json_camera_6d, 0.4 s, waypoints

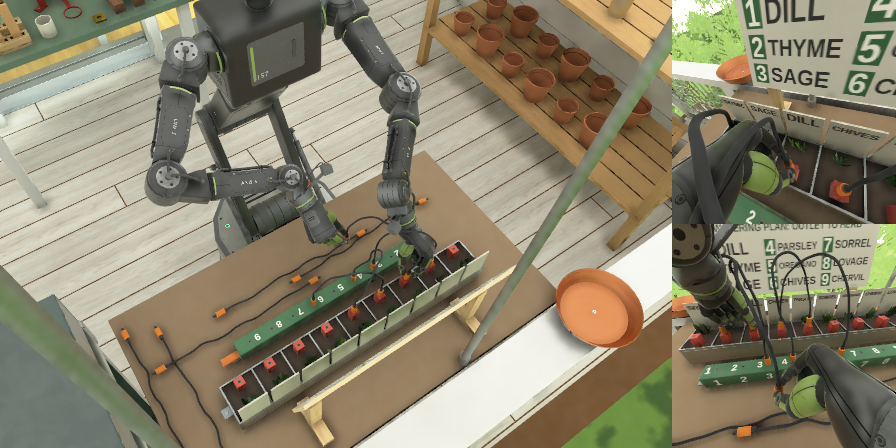R 23 33 1526, 59 34 73, 17 83 -52, 1, tips 15 35 124, 16 58 126, 7 45 63, -10 44 55, -22 42 50. L 183 122 1456, -25 79 56, -95 -30 0, 2, tips 15 -34 124, 16 -58 125, 6 -44 74, -10 -40 65, -21 -39 59. Base. Camera 2206, 3 -53 -85
{"right": {"position": [0.023, 0.033, 1.526], "rotation": [0.793, -0.432, -0.430, 0.170, 0.834, -0.525], "gripper": 0.001, "thumb": [0.015, 0.035, 0.124], "index": [0.016, 0.058, 0.126], "middle": [0.007, 0.045, 0.063], "ring": [-0.010, 0.044, 0.055], "little": [-0.022, 0.042, 0.050]}, "left": {"position": [0.183, 0.122, 1.456], "rotation": [-0.171, 0.537, -0.826, -0.953, -0.302, 0.001], "gripper": 0.002, "thumb": [0.015, -0.034, 0.124], "index": [0.016, -0.058, 0.125], "middle": [0.006, -0.044, 0.074], "ring": [-0.010, -0.040, 0.065], "little": [-0.021, -0.039, 0.059]}, "base": [0.000, 0.000, 0.000]}

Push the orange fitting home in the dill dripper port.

{"right": {"position": [0.023, 0.033, 1.526], "rotation": [0.793, -0.432, -0.430, 0.170, 0.834, -0.525], "gripper": 0.000, "thumb": [0.016, 0.049, 0.119], "index": [0.018, 0.045, 0.121], "middle": [0.007, 0.045, 0.063], "ring": [-0.010, 0.044, 0.055], "little": [-0.022, 0.042, 0.050]}, "left": {"position": [0.181, 0.124, 1.461], "rotation": [-0.185, 0.531, -0.827, -0.958, -0.284, 0.032], "gripper": 0.000, "thumb": [0.020, -0.072, 0.103], "index": [0.024, -0.019, 0.102], "middle": [0.006, -0.044, 0.070], "ring": [-0.010, -0.040, 0.061], "little": [-0.021, -0.040, 0.056]}, "base": [0.000, 0.000, 0.000]}
